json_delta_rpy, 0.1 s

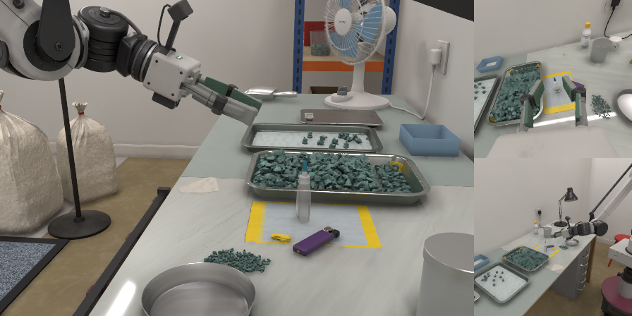R 608 -400 923, 21 -89 -41, -97 -23 -1, 41. Base. Camera -17 -646 1074, 87 37 -32, 39 -92 -1

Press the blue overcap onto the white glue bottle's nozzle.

{"arm": {"position": {"x": -0.6, "y": 2.3, "z": 4.9}, "rotation": {"roll": 1.6, "pitch": 0.4, "yaw": 0.2}}}
